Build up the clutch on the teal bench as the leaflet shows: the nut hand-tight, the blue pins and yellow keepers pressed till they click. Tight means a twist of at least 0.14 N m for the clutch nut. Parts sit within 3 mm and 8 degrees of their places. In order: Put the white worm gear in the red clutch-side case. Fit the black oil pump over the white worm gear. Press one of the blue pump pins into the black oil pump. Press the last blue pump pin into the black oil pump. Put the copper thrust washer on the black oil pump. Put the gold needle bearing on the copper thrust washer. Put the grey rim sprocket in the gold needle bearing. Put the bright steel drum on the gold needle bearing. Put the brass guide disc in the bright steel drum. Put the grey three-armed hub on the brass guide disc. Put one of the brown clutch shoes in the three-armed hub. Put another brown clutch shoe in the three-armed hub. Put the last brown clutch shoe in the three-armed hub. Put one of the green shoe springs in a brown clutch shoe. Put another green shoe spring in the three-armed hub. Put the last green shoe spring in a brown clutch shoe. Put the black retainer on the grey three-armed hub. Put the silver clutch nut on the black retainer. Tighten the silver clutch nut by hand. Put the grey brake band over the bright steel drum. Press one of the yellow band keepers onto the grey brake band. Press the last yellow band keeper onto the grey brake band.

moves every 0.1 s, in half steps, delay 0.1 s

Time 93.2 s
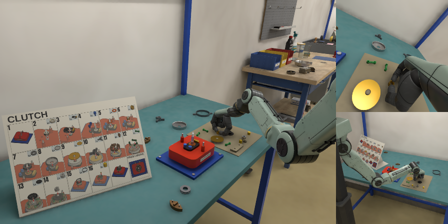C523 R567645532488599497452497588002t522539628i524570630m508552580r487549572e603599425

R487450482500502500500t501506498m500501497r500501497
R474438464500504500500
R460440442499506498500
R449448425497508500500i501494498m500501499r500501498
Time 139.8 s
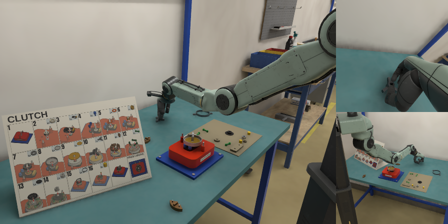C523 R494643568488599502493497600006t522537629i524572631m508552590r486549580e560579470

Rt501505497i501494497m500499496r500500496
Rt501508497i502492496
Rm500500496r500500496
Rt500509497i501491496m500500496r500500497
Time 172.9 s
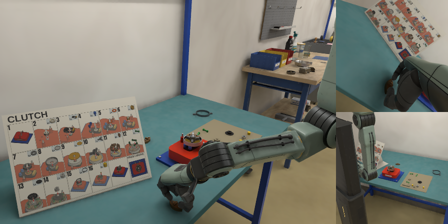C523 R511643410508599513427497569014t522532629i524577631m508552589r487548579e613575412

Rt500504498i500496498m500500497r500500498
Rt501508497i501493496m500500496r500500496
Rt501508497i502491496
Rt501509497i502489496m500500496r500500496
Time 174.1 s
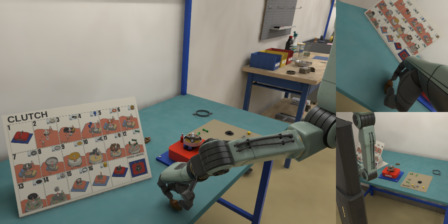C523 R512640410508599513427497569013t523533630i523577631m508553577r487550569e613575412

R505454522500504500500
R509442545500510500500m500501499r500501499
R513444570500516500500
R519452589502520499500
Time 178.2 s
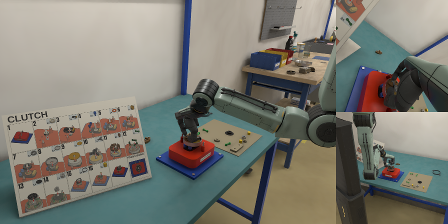C523 R524621475513599508463498593014t523533629i523577631m508554575r486551567e612575413

hold
Rt500498500
Rt500497500i499504500m500499503r500499503
Rt500498499m500499507r500499506
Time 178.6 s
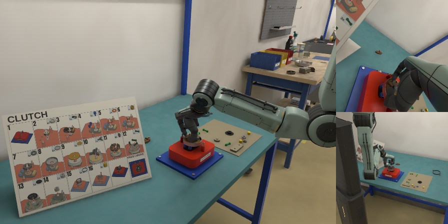C523 R524621475513599508463498593016t522531629i523578631m508554575r486551567e612575413

Rt500500499i500503499m500501508r500499506
Rm500500507r500499507
Rm500500506r500499506
Rm500499505r500499505
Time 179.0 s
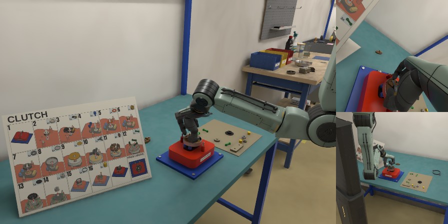C523 R524621475513599508463498593018t522530628i523582630m508554584r487550574e612575413

Rm500499504r500499503
hold
R500498500
R500490500
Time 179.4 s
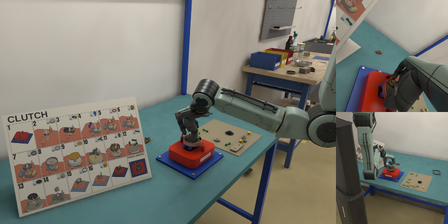C523 R524621475513599508463498593017t522531628i523582630m508552589r487548579e612575413

R500480500t500498500i499502500
R500470500t500496500i499504500
R500468500
R500476500
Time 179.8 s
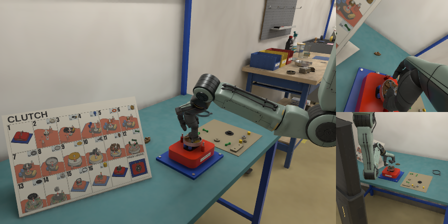C523 R524616475513599508463497593021t522528628i522585630m508552589r487548579e612575414

R500486500
R500492500
R500498500
hold
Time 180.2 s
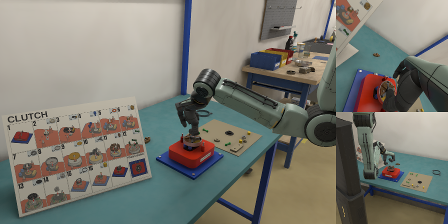C523 R524613475513599508463498593023t522527628i522586630m508552589r487548579e611575414

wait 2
B506500500
B516500500
B527500502
B537500503
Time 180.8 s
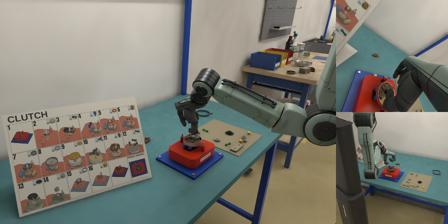C523 R523613479513599508463497593023t522527628i522586630m508552589r487548579e608575420

B545500503
B551500503
B554500502
B556500502
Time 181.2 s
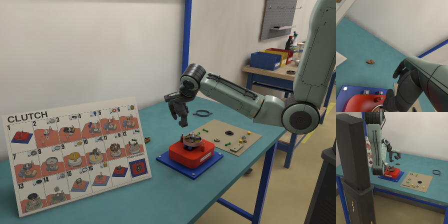C523 R512613498513599508463498593023t522527628i522586630m508552589r487548579e598575439

B555500501
B551500501
B546500501
B539500501
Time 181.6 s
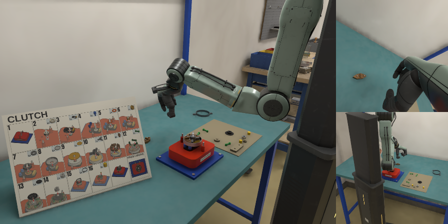C523 R501614519513599507463498593023t522527628i522586630m508552589r487548579e587575460

B529500500
B518500500
hold
hold
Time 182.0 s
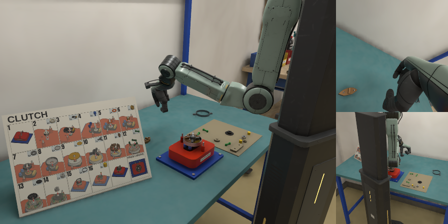C523 R495614529513599507462498593023t522527628i522586630m508552589r487548579e583575467

hold
hold
hold
hold
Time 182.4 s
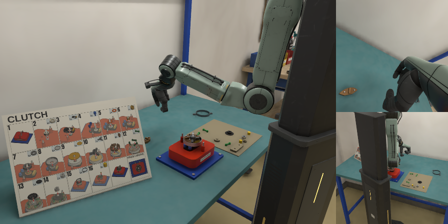C523 R496613528513599508462497593023t522527628i522586630m508552589r487548579e583575467

hold
hold
R500500497500494500500
R497504497500486503500
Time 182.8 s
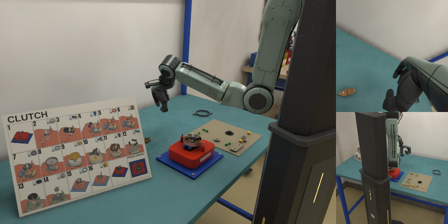C523 R496613528513599508462498592023t522527628i522586630m508552589r487548579e583575467

R495508494498476504500
R495510491498468504500
R494512490498466504500
R492512488498464504500
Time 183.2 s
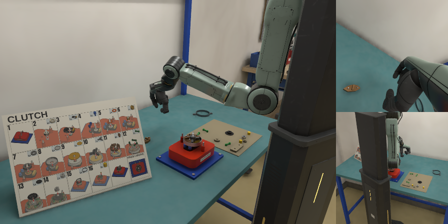C523 R495615527510599509447498585023t522527628i522586630m508552589r487548579e587575465

R494510490497464505500
R494512490495464504500
R493512492495464504500
R493512492495464504500
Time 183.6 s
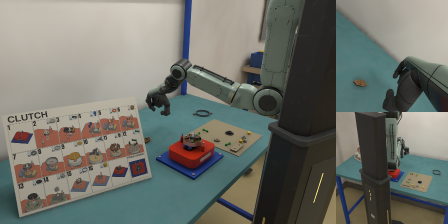C523 R493618524504600508423498564023t522527628i522586630m508552589r487548579e592575463

R492512491495464504500
R492512491495464504500
R492512491495464504500
R494512490497464503500
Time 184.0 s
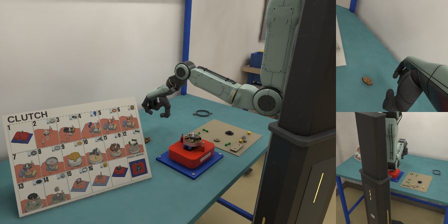C523 R491621522500600506408497540023t522527628i522586630m508552589r487548579e591575463

R492512491496464501500
R492512491494466502500
R491512492494466502500
R492512491494464500500
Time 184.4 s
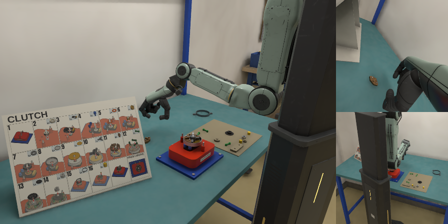C523 R489624519497600502401497513023t522527628i522586630m508552589r487548579e587575465

R491510492494464500500
R492512491494464500500
R492512491494464500500
R491510492494464500500
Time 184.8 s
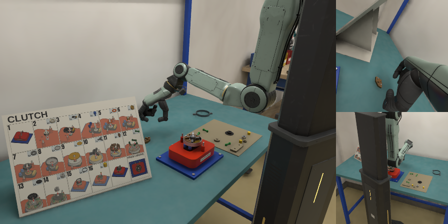C523 R487626517497600498401497485023t522527628i522586630m508552589r487548579e581575471

R491510492496464498500
R491512492496464498500
R489512491495464497500
R489512491495464497500
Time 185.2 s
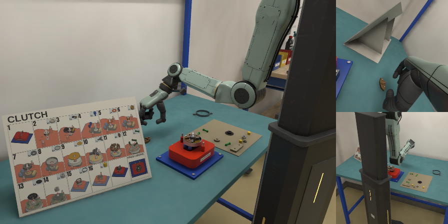C523 R485629515500600494409497458023t522527628i522586630m508552589r487548579e573573478

R491512489495464497500
R491510489495464497500
R491510492496464498500
R491512492496464498500
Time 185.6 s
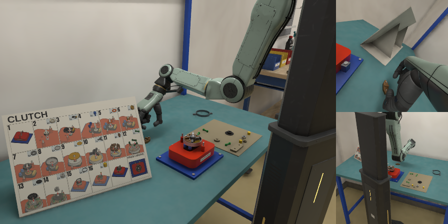C523 R483632513504600491425497434023t522527628i522586630m508552589r487548579e564570486

R491512489496466495500
R491512489496466495500
R491514492497468497500
R492516494499474496500
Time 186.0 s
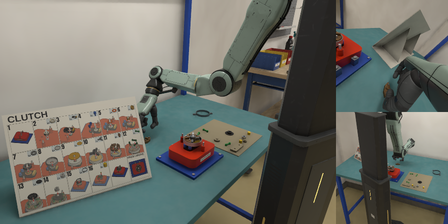C523 R482635510509599490445497416023t522527628i522586630m508552589r487548579e554566492

R495520494500482497500
R499520496499490498500
R500512497
R500504500
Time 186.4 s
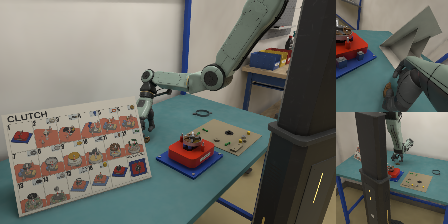C523 R481638509512599491455497411023t522527628i522586630m508552589r487548579e550564494

hold
hold
hold
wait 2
R497510503
